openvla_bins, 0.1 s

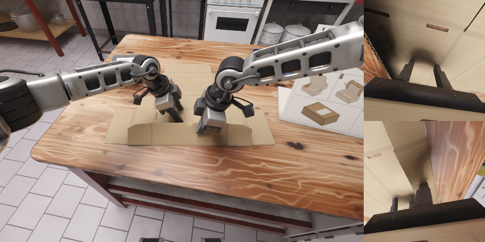R 56 26 521, -24 60 76, -2 78 -62, 0. L -8 -26 602, 43 57 70, 2 -79 62, 50. Base. Head 0 52. Camera 473, 0 -62 -78

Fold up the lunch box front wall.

128 129 132 128 128 128 0 128 128 128 128 128 128 117 128 128 128 128 128
